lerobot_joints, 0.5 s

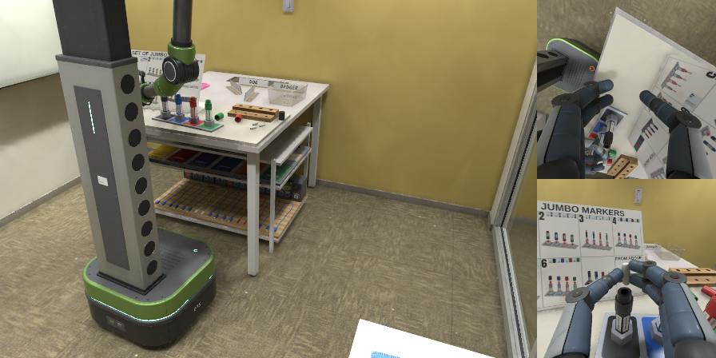R joints -75 2 67 73 38 20, 397 189 930, 100 -2 -1, -2 -99 15, 7, tips 0 -13 146, 12 11 146, -12 11 147. L joints 38 -18 128 9 -70 167, 345 410 961, 0 0 -100, 90 43 0, 36, tips 0 27 145, 12 -26 147, -12 -26 147. Torso joints 731. Base. Camera -1124 -1146 1437, 80 40 -45, 46 -89 2
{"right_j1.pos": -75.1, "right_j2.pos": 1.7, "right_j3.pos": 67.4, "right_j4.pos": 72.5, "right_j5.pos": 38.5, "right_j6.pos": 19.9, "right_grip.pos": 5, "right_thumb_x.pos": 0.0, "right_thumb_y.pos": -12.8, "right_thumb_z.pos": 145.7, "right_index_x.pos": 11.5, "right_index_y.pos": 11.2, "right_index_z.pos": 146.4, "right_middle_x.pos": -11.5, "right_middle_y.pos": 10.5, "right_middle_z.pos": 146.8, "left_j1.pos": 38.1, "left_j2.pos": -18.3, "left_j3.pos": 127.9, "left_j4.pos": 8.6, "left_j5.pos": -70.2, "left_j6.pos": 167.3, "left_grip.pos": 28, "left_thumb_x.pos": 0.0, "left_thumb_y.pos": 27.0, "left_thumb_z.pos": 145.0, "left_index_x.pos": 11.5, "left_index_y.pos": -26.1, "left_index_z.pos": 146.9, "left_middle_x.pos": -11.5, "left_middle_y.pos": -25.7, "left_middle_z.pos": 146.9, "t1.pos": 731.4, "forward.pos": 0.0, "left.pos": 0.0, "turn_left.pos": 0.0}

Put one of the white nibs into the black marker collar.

{"right_j1.pos": -75.9, "right_j2.pos": 3.3, "right_j3.pos": 64.1, "right_j4.pos": 72.3, "right_j5.pos": 40.7, "right_j6.pos": 19.9, "right_grip.pos": 0, "right_thumb_x.pos": 0.0, "right_thumb_y.pos": -7.3, "right_thumb_z.pos": 143.4, "right_index_x.pos": 11.5, "right_index_y.pos": 6.4, "right_index_z.pos": 144.5, "right_middle_x.pos": -11.5, "right_middle_y.pos": 5.7, "right_middle_z.pos": 144.9, "left_j1.pos": 38.2, "left_j2.pos": -18.3, "left_j3.pos": 127.8, "left_j4.pos": 8.6, "left_j5.pos": -70.2, "left_j6.pos": 167.3, "left_grip.pos": 28, "left_thumb_x.pos": 0.0, "left_thumb_y.pos": 26.6, "left_thumb_z.pos": 145.0, "left_index_x.pos": 11.5, "left_index_y.pos": -26.0, "left_index_z.pos": 147.0, "left_middle_x.pos": -11.5, "left_middle_y.pos": -25.6, "left_middle_z.pos": 147.0, "t1.pos": 731.4, "forward.pos": 0.0, "left.pos": 0.1, "turn_left.pos": 0.0}
